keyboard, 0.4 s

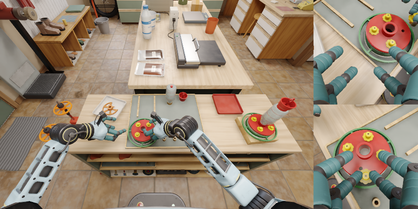R -28 583 298, -57 74 36, 53 0 85, 36, tips 19 -26 131, 19 26 131, -19 12 132, -19 -13 132. L -188 572 298, 52 72 47, 68 -2 -73, 66, tips 19 42 131, 19 -41 131, -19 -21 131, -19 21 131. Base. Head 0 53. Camera 685, 0 80 60, 100 0 0

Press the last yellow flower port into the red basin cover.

R> a8 f7 q1
